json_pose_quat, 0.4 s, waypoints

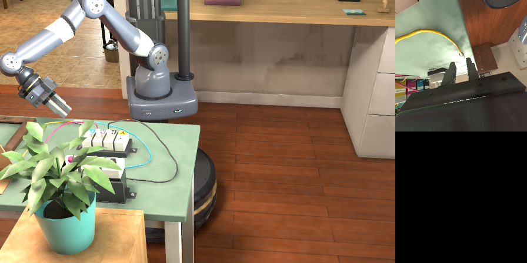R 420 -325 46, 24 66 -71, -94 34 0, 26. Base. Camera 1804 -137 802, -83 16 -53, 18 98 0
{"arm": {"position": [0.420, -0.325, 0.046], "rotation": [0.312, -0.531, 0.756, 0.220], "gripper": 0.026}, "base": [0.000, 0.000, 0.000]}

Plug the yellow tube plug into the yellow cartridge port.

{"arm": {"position": [0.428, -0.294, 0.014], "rotation": [0.316, -0.518, 0.765, 0.216]}}
